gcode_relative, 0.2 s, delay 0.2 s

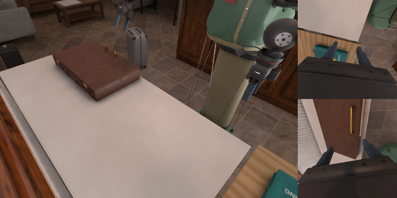R 436 -615 286, 50 0 -87, -85 -20 -49, 90. L 550 294 330, 7 0 -100, -100 1 -7, 59. Base. Camera 1146 394 736, -52 -53 -67, -72 69 1

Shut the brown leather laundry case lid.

M2
